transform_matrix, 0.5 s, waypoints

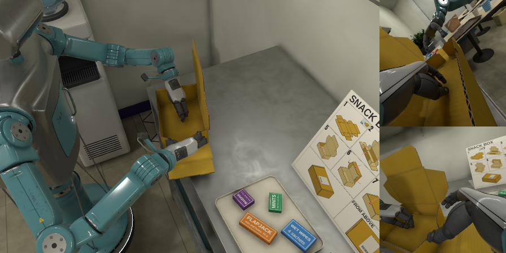R 549 -171 951, 3 84 -53, 100 0 5, 80, tips 15 -1 124, 21 94 125, 4 94 125. L 549 17 866, 8 -22 -97, -33 92 -23, 1, tips 16 -46 122, 21 -74 125, 4 -51 125. Base. Camera 546 -907 1788, 2 68 -73, 99 -12 -8
right matrix: -0.039 0.999 0.028 0.549 0.536 -0.003 0.844 -0.171 0.844 0.048 -0.535 0.951; gripper: 0.080; thumb: 0.015 -0.001 0.124; index: 0.021 0.094 0.125; middle: 0.004 0.094 0.125
left matrix: -0.942 -0.327 0.083 0.549 -0.337 0.916 -0.218 0.017 -0.005 -0.234 -0.972 0.866; gripper: 0.001; thumb: 0.016 -0.046 0.122; index: 0.021 -0.074 0.125; middle: 0.004 -0.051 0.125
base: 0.000 0.000 0.000

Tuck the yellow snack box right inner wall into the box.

right matrix: -0.009 1.000 -0.003 0.555 0.597 0.007 0.803 -0.163 0.803 0.006 -0.597 0.912
left matrix: -0.943 -0.325 0.076 0.549 -0.334 0.918 -0.212 0.015 -0.001 -0.225 -0.974 0.853; gripper: 0.000; thumb: 0.018 -0.068 0.111; index: 0.021 -0.052 0.120; middle: 0.005 -0.040 0.120
base: 0.000 0.000 -0.001
